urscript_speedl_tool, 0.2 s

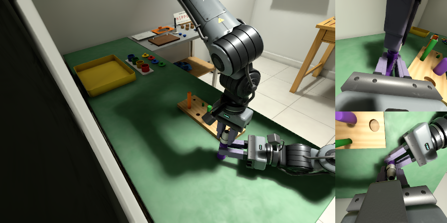R 150 428 342, 0 100 -1, 69 0 -72, 27. L 149 481 341, -93 14 34, 35 0 94, 25. Base. Camera 535, -5 67 74, 100 8 0

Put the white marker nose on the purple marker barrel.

speedl(in_tool([0.002, 0.001, -0.001, -0.01, 0.02, 0.46]), a=5) # right
rq_move(194) # right
speedl(in_tool([0.000, 0.000, 0.000, 0.00, 0.00, 0.00]), a=5) # left
rq_move(255) # left
set_base([0.000, 0.000, 0.00])
